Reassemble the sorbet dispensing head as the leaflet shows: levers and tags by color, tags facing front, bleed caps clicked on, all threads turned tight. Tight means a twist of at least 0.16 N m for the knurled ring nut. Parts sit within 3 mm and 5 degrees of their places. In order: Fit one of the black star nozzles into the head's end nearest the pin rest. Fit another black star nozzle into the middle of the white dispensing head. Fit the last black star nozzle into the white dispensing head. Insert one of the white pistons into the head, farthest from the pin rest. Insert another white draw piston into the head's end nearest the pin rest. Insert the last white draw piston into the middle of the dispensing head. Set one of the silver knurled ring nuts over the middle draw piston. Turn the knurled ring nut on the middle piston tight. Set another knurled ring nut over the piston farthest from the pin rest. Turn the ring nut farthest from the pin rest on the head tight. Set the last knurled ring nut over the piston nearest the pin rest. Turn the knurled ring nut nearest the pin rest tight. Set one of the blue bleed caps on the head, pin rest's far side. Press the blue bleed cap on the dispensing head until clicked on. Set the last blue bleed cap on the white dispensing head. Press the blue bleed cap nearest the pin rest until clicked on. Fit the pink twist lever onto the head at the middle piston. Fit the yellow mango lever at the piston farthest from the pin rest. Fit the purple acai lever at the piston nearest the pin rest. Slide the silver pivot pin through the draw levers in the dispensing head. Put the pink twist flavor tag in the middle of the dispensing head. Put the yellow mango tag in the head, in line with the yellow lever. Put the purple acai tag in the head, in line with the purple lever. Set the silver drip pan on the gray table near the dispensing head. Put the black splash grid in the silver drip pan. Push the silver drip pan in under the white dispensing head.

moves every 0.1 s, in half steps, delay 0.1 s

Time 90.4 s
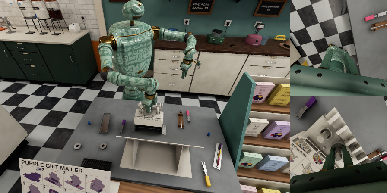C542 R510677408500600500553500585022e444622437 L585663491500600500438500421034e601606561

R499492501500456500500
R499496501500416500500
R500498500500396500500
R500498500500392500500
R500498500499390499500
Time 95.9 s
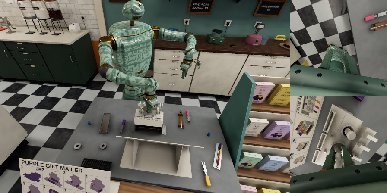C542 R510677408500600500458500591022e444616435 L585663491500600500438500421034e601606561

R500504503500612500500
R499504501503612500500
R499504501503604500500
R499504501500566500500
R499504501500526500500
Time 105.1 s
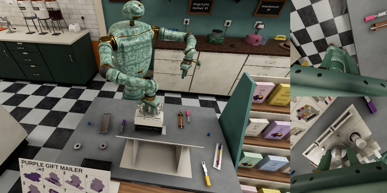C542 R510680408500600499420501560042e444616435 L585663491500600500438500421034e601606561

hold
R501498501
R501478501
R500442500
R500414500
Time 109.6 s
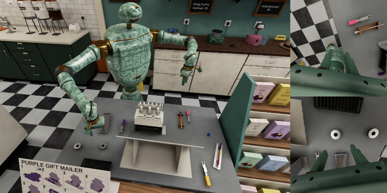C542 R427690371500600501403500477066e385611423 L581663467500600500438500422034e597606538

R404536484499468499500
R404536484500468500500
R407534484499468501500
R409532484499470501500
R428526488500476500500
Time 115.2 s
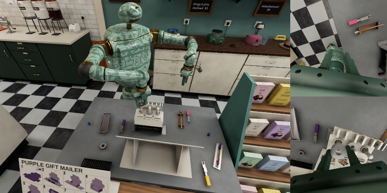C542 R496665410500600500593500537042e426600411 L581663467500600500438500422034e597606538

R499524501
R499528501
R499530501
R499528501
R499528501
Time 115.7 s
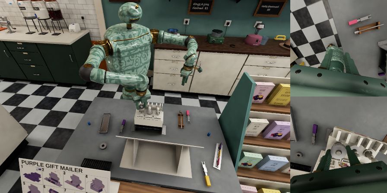C542 R496673410500600500593500537042e426603411 L581663467500600500438500422034e597606538

R500522500
R500514500
R499506501
hold
hold
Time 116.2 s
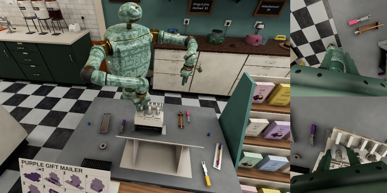C542 R496677410500600500593500537042e426606411 L581663467500600500438500422034e597606538

hold
R500508500
R500516500500506500500
R500512500500538500500
R500502500500574500500
R499502501500592500500
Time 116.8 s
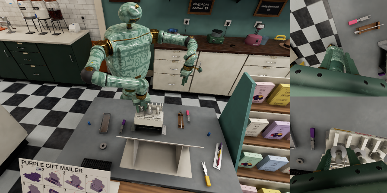C542 R496679410500600500598500519042e426608411 L581662467500600500438500422034e597606538

R499502501500596500500
R499502501500598500500
R499502501500592500500
R499502501500558500500
R499502501500522500510
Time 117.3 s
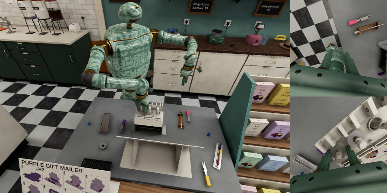C542 R496679410500600500580500440042e426612412 L581663467500600500438500422034e597606538

R499502501500504500505
R500496500
R499480501
R500468503
R499476501
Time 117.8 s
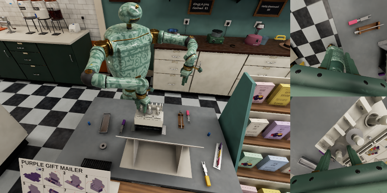C542 R496677410500600500578500437047e425612412 L581663467500600500438500422034e597606538

R500490500
hold
R500500500500500500474
hold
hold
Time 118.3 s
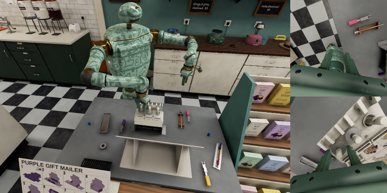C542 R496675410500600500578500437030e425610412 L581663467500600500438500422034e597606538

hold
hold
R499508501
R499514501500508500500
R500512500500542500500
R500508500500582500500
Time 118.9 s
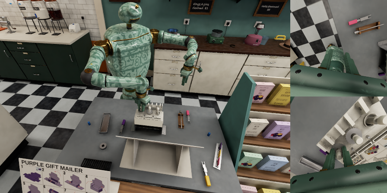C542 R496676410500600500576500435021e425611412 L581662467500600500438500422034e597606538

R500508500500602500500
R500506500500606500500
R500506500500606500500
R499506501501606501500
R499506501501606501500
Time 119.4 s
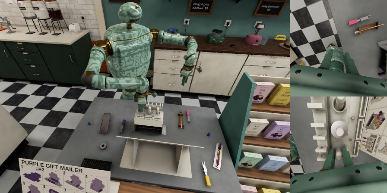C542 R496676410500600500501500400021e425615412 L581663468500600500438500422034e597606538

R499506501500606500500
R499506501500608500500e497534509
R499506501503606500500
R500506503503606500500
R500506503501606501500
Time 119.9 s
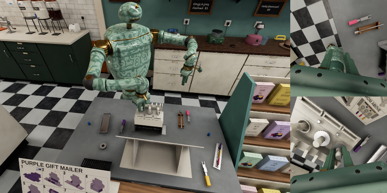C542 R496676410500600500418500443021e425622414 L581662467500600500438500422034e597606538

R499506504501606501500
R499506504500606500500e499518504
R499506504501606499500e499508501
R500506503503606500500
R500506503503608500500e500506503
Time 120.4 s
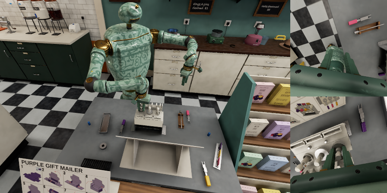C542 R496676410500600499407501536021e425626415 L581663467500600500438500422034e597606538

R499506504503606500500e497500500
R499506504503606500500
R500506503501606501500e500504500
R500506503501606501500
R499504504503598500500
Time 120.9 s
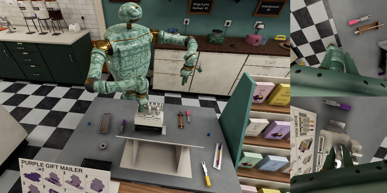C542 R496676410500600499477501597022e425627415 L581663467500600500438500422034e597606538

R499504504501564499500
hold
hold
hold
R501498504501500501500
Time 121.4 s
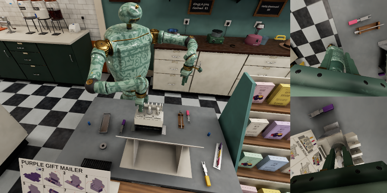C542 R496677410501600499524501597021e425629416 L581662467500600500438500422034e597606538

R500492503501492501500
R500490503500454500500
R499494501500414500500
R499498501501394499500
R500500500501390499500
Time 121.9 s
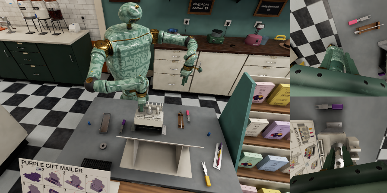C542 R496675410500600500482500598021e425626415 L581662467500600500438500422034e597606538

R500500500499388499500
R500498500499388499500
R499498501500390500500
R499498501500390500500
R500498500500390500500
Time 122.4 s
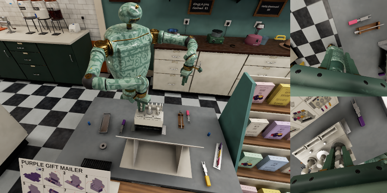C542 R496676410500600500406500535021e425619413 L581663467500600500438500422034e597606538

R499498499499388499500
R500500500499390499500
R499500501500390500500
R499498501500388500500
R500498500500388500500
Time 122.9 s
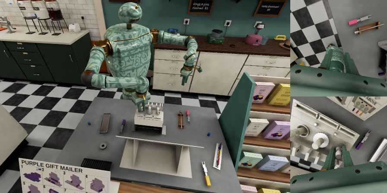C542 R496676410500600500421500438021e425613412 L581663467500600500438500422034e597606538

R500498500500390500500
R500498500500390500500
R499498501500388500500
R499500501501388499500
R500500500501390499500
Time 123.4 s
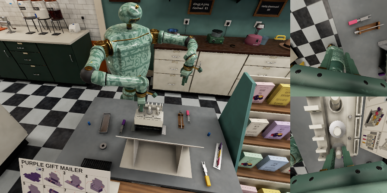C542 R496675410500600500513500401021e426607411 L581663467500600500438500422034e597606538

R499498499500390500500
R499498501500390500500
R499498501500388500500
R499500501500388500500
R500500500500390500500
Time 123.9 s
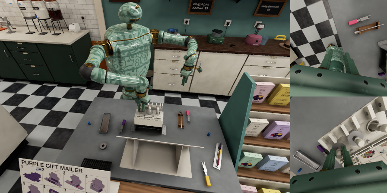C542 R496675410500600500592500460021e427602411 L581663467500600500438500422034e597606538

R500498500500390500500
R500498500500388500500
R500498500500388500500
R499500501500398500500
R499508501500436500500
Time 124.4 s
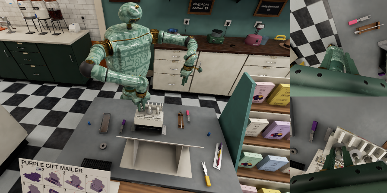C542 R496675410500600500582500557021e428598411 L581663467500600500438500422034e597606538

R499514501500484500500
R500510500500542500500
R500506500500586500500
R500506500500608500500
R500506500500614500500
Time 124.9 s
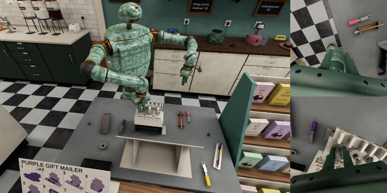C542 R496677410500600500592500538021e428599411 L581662468500600500438500422034e597606538

R500506500500614500500
R500506500500614500500
R500506500500614500500
R500506500500614500500
R499506501500614500500
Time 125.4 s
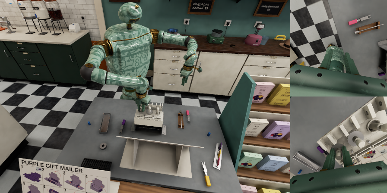C542 R496677410500600500580500440021e427603411 L581663468500600500438500422034e597606538

R499506501500614500500
R499506501500614500500
R499506501500614500500
R499506501501614501500
R499506501501614501500
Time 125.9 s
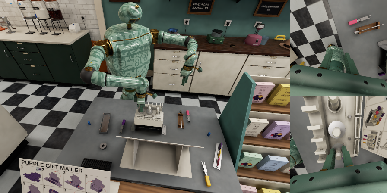C542 R496677410500600500490500400021e426608411 L581663467500600500438500422034e597606538

R499506501500614500500
R499504501500614500500
R497504503501614501500
R497504503501614501500
R497504503500614500500
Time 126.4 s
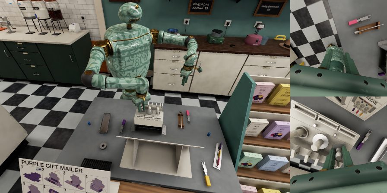C542 R496677410500600500410500457022e425613412 L581663467500600500438500422034e597606538

R499504501500614500500
R499504501503614500500
R499504501503614500500
R499504501501614501500
R497504503500614500500
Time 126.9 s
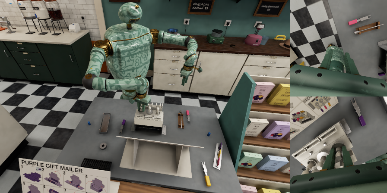C542 R496677410500600500417500555022e425620413 L581663467500600500438500422034e597606538

R497504503500614500500
R499504501503614500500
R500504503503614500500
R499504501501606501500
R497504503501568501500
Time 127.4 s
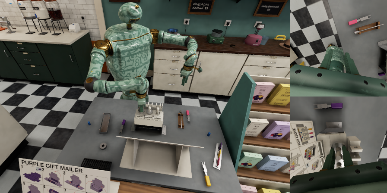C542 R496677410501600499504501600022e425626415 L581663467500600500438500422034e597606538

hold
hold
hold
R497498503
R497492503500496500500
